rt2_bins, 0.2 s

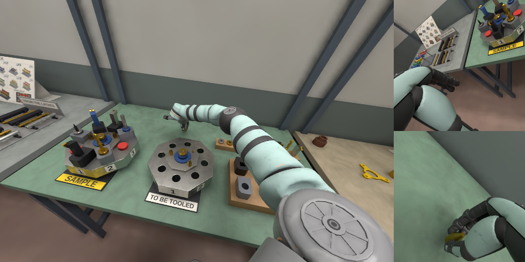R 684 -394 875, 0 0 -100, 57 -82 0, 9, tips 12 28 105, 20 49 106, 5 50 105. L 270 329 1201, 0 0 -100, -100 0 0, 81, tips 13 10 103, 18 -89 104, 3 -90 105. Base. Head -36 31. Camera 142 -52 1367, 61 -50 -61, -58 -81 8

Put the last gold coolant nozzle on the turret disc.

0 110 135 147 128 128 101 255 128 128 128 128 128 128 128 128 128 128 128 128 128 128 128 0 128 128 128 128 128 128 128 128 128 128 128 128 128 128
